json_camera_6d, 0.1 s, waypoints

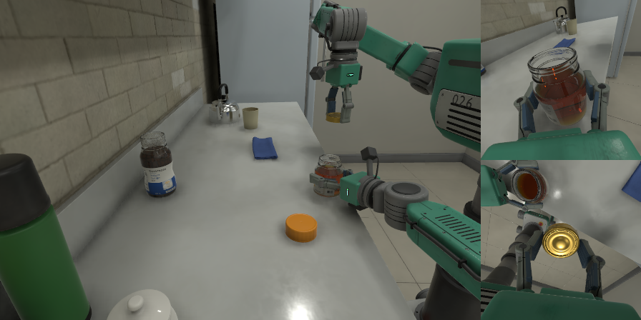R 259 -119 744, 4 91 41, -23 -39 89, 57. L 220 38 720, -43 -23 87, 90 -21 39, 67. Base. Camera 1281, -4 -91 -41
{"right": {"position": [0.259, -0.119, 0.744], "rotation": [-0.973, 0.130, -0.193, -0.229, -0.386, 0.894], "gripper": 0.057}, "left": {"position": [0.220, 0.038, 0.720], "rotation": [-0.096, -0.950, -0.295, 0.896, -0.212, 0.390], "gripper": 0.067}, "base": [0.000, 0.000, 0.000]}

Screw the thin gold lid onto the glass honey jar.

{"right": {"position": [0.259, -0.119, 0.744], "rotation": [-0.975, 0.126, -0.183, -0.218, -0.387, 0.896], "gripper": 0.048}, "left": {"position": [0.219, 0.038, 0.719], "rotation": [-0.090, -0.951, -0.296, 0.896, -0.207, 0.394], "gripper": 0.058}, "base": [0.000, -0.001, 0.000]}
